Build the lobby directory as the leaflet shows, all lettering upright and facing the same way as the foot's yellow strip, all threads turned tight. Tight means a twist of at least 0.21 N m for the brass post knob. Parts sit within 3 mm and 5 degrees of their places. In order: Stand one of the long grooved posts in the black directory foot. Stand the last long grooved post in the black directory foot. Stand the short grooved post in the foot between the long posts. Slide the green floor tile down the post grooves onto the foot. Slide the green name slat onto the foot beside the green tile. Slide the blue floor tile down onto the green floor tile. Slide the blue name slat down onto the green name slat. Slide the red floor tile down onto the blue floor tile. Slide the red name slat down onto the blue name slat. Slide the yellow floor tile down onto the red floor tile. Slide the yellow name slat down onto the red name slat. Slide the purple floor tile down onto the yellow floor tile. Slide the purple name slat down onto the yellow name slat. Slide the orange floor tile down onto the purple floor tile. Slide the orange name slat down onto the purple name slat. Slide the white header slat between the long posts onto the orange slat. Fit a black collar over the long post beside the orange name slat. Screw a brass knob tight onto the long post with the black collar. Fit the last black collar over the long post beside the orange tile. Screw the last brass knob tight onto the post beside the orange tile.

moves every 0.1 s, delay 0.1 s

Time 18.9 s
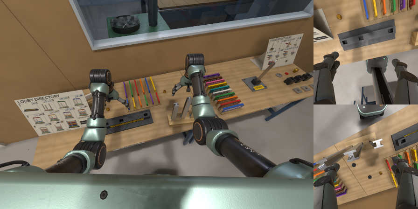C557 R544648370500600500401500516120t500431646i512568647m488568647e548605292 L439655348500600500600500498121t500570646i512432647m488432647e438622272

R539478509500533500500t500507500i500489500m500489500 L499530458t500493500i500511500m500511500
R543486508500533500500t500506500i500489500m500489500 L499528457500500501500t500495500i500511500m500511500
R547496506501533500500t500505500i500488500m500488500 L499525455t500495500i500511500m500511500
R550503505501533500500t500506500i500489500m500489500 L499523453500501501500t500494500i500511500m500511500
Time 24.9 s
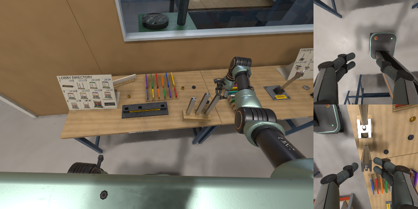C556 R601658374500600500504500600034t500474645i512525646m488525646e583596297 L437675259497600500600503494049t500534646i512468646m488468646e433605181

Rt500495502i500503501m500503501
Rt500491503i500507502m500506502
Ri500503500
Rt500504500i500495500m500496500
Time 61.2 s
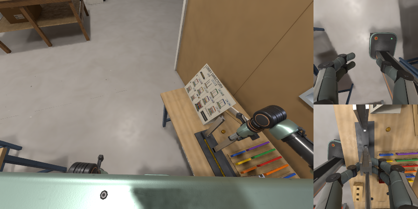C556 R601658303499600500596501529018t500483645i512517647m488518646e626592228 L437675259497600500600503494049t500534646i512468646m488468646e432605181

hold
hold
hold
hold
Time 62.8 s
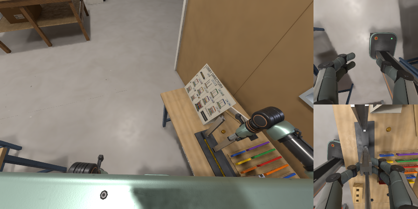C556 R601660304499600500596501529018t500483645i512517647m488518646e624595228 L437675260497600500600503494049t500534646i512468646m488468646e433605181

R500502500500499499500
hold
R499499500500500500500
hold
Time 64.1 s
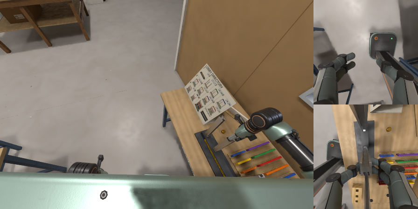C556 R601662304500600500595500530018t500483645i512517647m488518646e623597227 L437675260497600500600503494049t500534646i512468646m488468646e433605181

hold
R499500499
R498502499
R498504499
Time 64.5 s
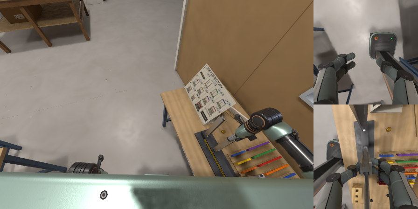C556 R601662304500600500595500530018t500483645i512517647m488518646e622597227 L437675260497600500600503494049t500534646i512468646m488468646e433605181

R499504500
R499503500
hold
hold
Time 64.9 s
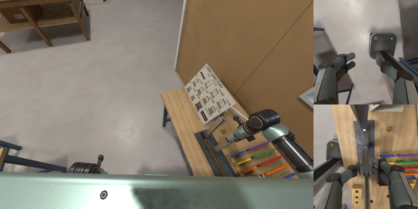C556 R601665304500600500595500530018t500483645i512517647m488518646e620600227 L437675260497600500600503494049t500534646i512468646m488468646e433605181

hold
R499505499
R498512499
R497515499
R498513499
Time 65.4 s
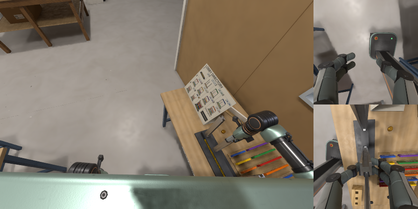C556 R601668304500600500595500530018t500483645i512517647m488518646e618603226 L437675260497600500600503494049t500534646i512468646m488468646e433605181

R498507499
Rt500518492i500484493m500485494
R499499500t500506498i500494498m500495498
Rt500499500i500501500m500501500
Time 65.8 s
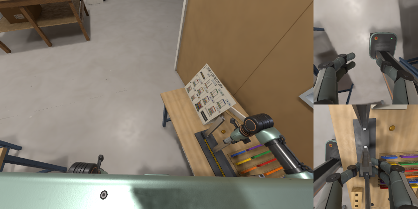C556 R601672303500600500595500530018t500482645i512517646m488518646e615606225 L437675260497600500600503494049t500534646i512468646m488468646e433605181

Rt500498500i500502500m500502500
Rt500498500i500503500m500503500
hold
Rt500499500
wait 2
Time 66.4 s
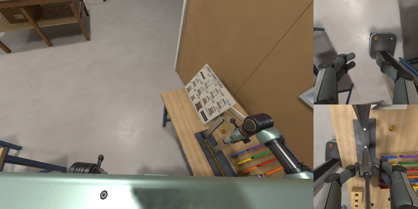C556 R601671304500600500595500530025t500479646i512521647m488521646e615606226 L437675260497600500600503494049t500534646i512468646m488468646e433605181

hold
R500498499t500499500
R500496499
R499493500
R499481500
R502470499500499500500
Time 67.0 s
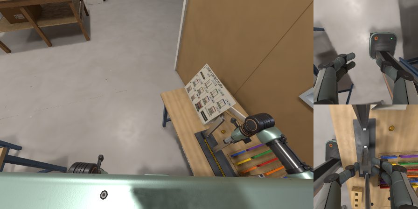C556 R601670303500600500595500530026t500478646i512521647m488521646e616605226 L437675260497600500600503494049t500534646i512468646m488468646e433605181

R516475497500492500500
R530486495500485500500
R538504491500481500500
R540521485500479501500
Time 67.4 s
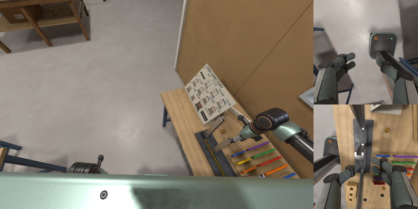C556 R608661302501600500591499541026t500478646i512521647m488521646e631585228 L437675260497600500600503494049t500534646i512468646m488468646e433605181

R538532480500478501500
R536536476500476500500
R532537472500474500500
R529538469500471499500
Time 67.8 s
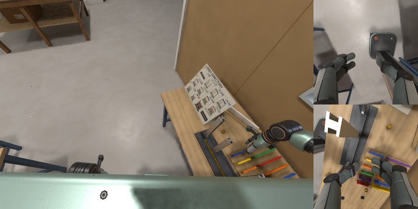C556 R625673294499600500573500569026t500478646i512521647m488521646e635573227 L437675260497600500600503494049t500534646i512468646m488468646e433605181

R527539467500470499500
R526539465500468500500
R525539465500468500500
R525538466500468499500
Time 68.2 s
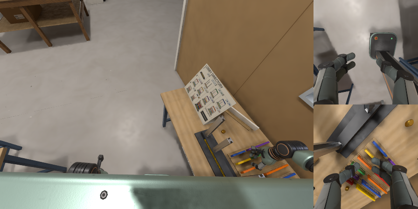C556 R638691280499600500535500594026t500478646i512521647m488521646e630581220 L437675260497600500600503494049t500534646i512468646m488468646e433605181

R524537468500468499500
R523536469500469499500
R519530473500474499500
R515523480500480499500
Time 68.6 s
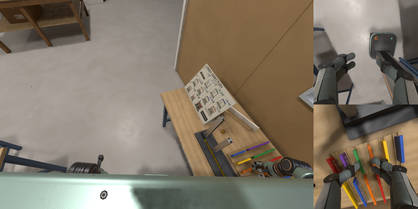C556 R649708266499600500489500599026t500478646i512521647m488521646e622594216 L437675260497600500600503494049t500534646i512468646m488468646e433605182

R508512489500488499500
R502504496
hold
R499498500500500500500
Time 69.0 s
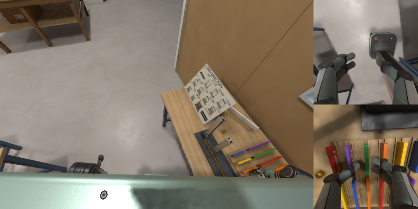C556 R653715260500600500470500595026t500478646i512521647m488521646e619599216 L437675260497600500600503494049t500534646i512468646m488468646e433605181

hold
hold
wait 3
R499499501
hold
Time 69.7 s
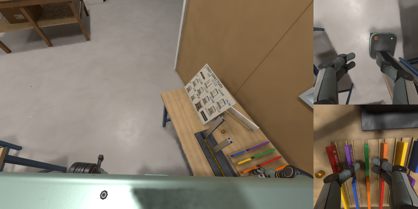C556 R653714260500600500470500595026t500478646i512521647m488521646e619599216 L437675260497600500600503494049t500534646i512468646m488468646e433605181

hold
R502512502t500502500i500498500m500499500
R503524503t500503499
R500525503t500509497i500493498m500494498
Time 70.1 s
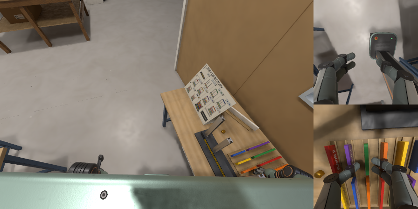C556 R653715260500600500470500595026t500478646i512521647m488521646e617601218 L437675260497600500600503494049t500534646i512468646m488468646e433605182

R499519502t500503499i500498499m500498499
R499510500t500507498i500494498m500494499
Rt500499501i500500501m500501501
R499499499t500497501i500502501
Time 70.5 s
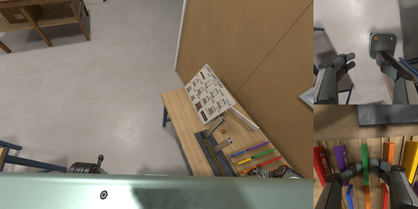C556 R654725261499600500470500595016t500484644i512516645m488518645e612609226 L437675260497600500600503494049t500534646i512468646m488468646e433605181

Rt500495502
hold
hold
R499500501t500504500i500496500m500497500
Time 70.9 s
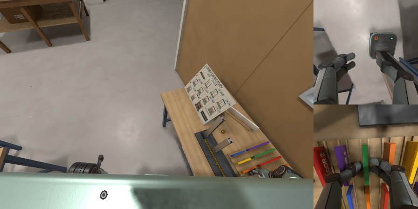C556 R654725261500600500470500595020t500481645i512518646m488518646e612609226 L437675260497600500600503494049t500534646i512468646m488468646e433605182

R498500500500501500500t500505500m500496500
R498500500t500505500
Rt500505500i500496500m500496500
Rt500505500i500496500m500496500
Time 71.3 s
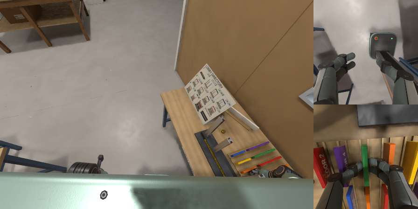C556 R653726261500600500471500596013t500485645i512515646m488515646e612609226 L437675260497600500600503494049t500534646i512468646m488468646e433605181

Rt500505500i500496500m500496500
Rt500501500i500499500m500501500
R499497500t500510495i500493497m500494497
R500488500t500519490i500486494m500487494
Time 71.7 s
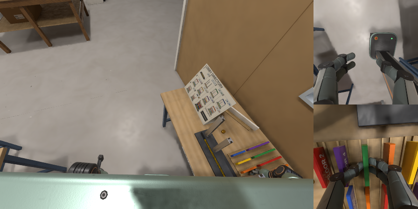C556 R653725261500600500471500596009t500487646i512513647m488514647e612609226 L437675260497600500600503494049t500534646i512468646m488468646e433605181

R500478500t500525485i500481490m500481491
R497467504500497500500t500523487i500481491
R491461509500494500500m500481492
R482460519500487500500
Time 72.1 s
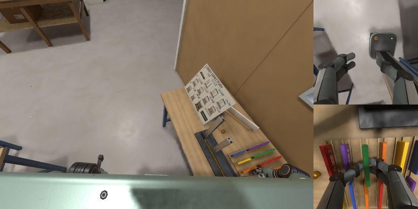C556 R653715262500600500468500595006t500489645i512512646m488513646e617602219 L437675260497600500600503494049t500534646i512468646m488468646e432605182

R473464528500481500500
R470465533500478501500
R470464534500476501500
R471464533500477500500
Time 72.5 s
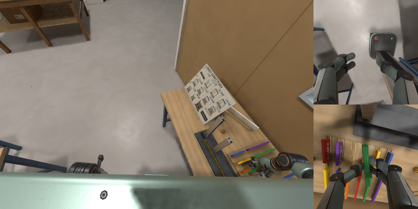C556 R642699274500600500442500582006t500489645i512512646m488513646e625589216 L437675260497600500600503494049t500534646i512468646m488468646e433605182

R471463532500477500500
R472463530500477501500
R472462529500476501500
R470460528500474500500
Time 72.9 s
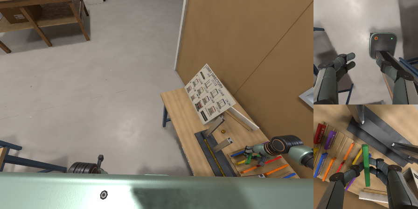C556 R631685286500600500420500560006t500489645i512512646m488513646e631581221 L437675260497600500600503494049t500534646i512468646m488468646e433605181

R470460526500475500500
R467459522500475501500
R464460517500475501500
R460461512500475500500
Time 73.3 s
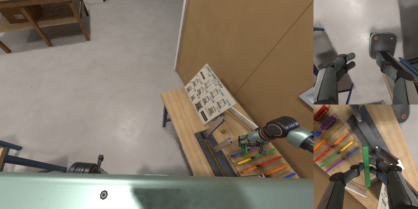C556 R616665298500600500402500520006t500489645i512512646m488513646e635574228 L437675260497600500600503494049t500534646i512468646m488468646e433605181

R459463509500477500500
R460464507500478500500
R461466506500479500500
R469473505500483500500
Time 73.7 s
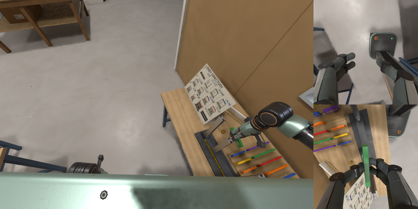C556 R599649303500600500401500485006t500489645i512512646m488513646e633580231 L437675260497600500600503494049t500534646i512468646m488468646e433605181

R477480504500488500500
R488490502499494500500
hold
hold
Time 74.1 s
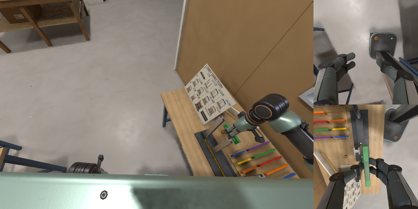C556 R591642304500600500405500470006t500489645i512512646m488513646e625595233 L437675260497600500600503494049t500534646i512468646m488468646e433605181

hold
hold
hold
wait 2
R499500499
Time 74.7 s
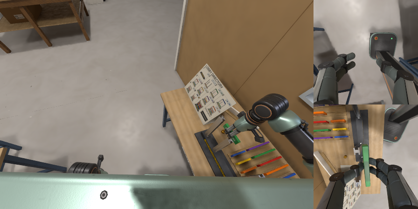C556 R591643304500600500404500470006t500489645i512512646m488513646e625595234 L437675260497600500600503494049t500534646i512468646m488468646e433605181

hold
hold
hold
R504501509500500501500
R509504518500501503500
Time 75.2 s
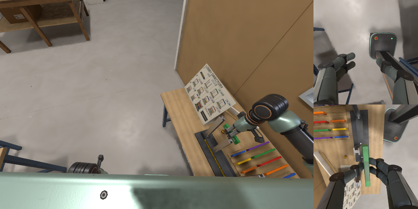C556 R591643304500600500404500471006t500489645i512512646m488513646e624595233 L437675260497600500600503494049t500534646i512468646m488468646e433605181

R511506523499501503500
R511506524499500503500
R508504520500500503500
R505502512
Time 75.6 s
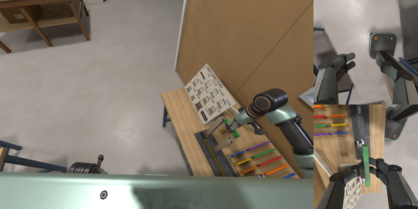C556 R595645313495600498404495471006t500489645i512512646m488513646e619602239 L437675260497600500600503494049t500534646i512468646m488468646e433605181

R502502505500500500500t500521489i500480491
R501503500
R500504499
R499504499
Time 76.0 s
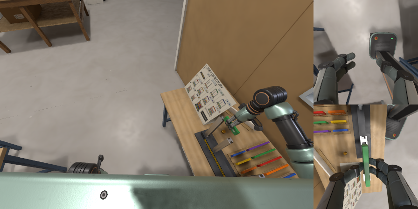C556 R597647317494600498404493471006t500489645i512512646m488513646e617604242 L437675260497600500600503494049t500534646i512468646m488468646e433605181

R499506499
R499507499
R499505500
hold
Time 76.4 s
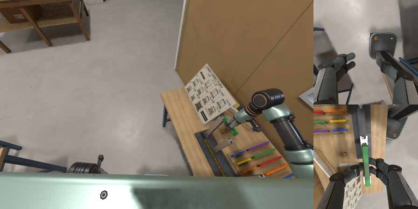C556 R597650316494600498404494471006t500489645i512512646m488512646e616606241 L437675260497600500600503494049t500534646i512468646m488468646e433605181

R499499499
hold
hold
hold
R499511501
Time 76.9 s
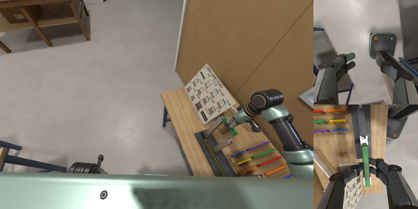C556 R597651316494600498404494471006t500489645i512512646m488512646e615606241 L437675260497600500600503494049t500534646i512468646m488468646e433605181

R498523502
R498524501
R499519500
R500514500
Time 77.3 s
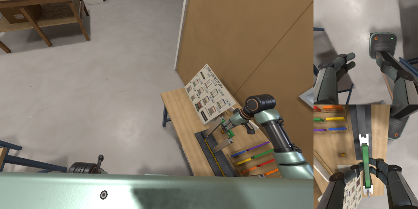C556 R597658317494600498404493471006t500489645i512512646m488512646e610611240 L437675260497600500600503494049t500534646i512468646m488468646e433605181

R500510499
R499505499
R499501500
hold
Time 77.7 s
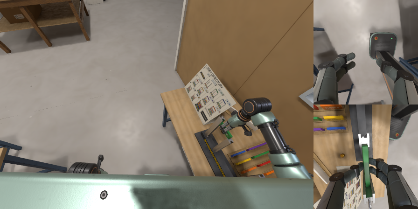C556 R597664317494600498404494471006t500489645i512512646m488512646e608613240 L437675260497600500600503494049t500534646i512468646m488468646e433605181

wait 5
R500498499
hold
hold
R499499500
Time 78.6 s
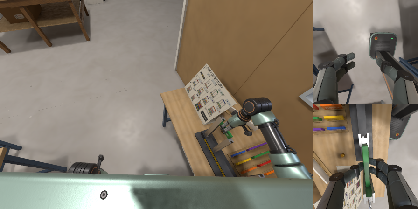C556 R597663317494600498404494471006t500489645i512512646m488512646e608613240 L437675260497600500600503494049t500534646i512468646m488468646e433605181

R499505499500500499500t500516493i500484493m500485494
R499516499501500498500t500512495i500487495m500488495
R499525498502500495500t500510496i500490496m500490496
R498529498503500490500t500508497i500491497m500492497
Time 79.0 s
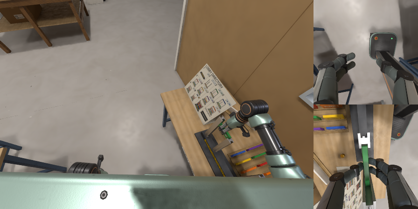C556 R597668317496600499404496471006t500488645i512512646m488512646e606615239 L437675260497600500600503494049t500534646i512468646m488468646e433605181

R497530498504500487500t500507497i500492497m500493497
R497530499505500486500t500506498i500493498m500494498
R497530499505500486500i500494498m500495499
R497531499504500486500t500506498i500495498m500496499
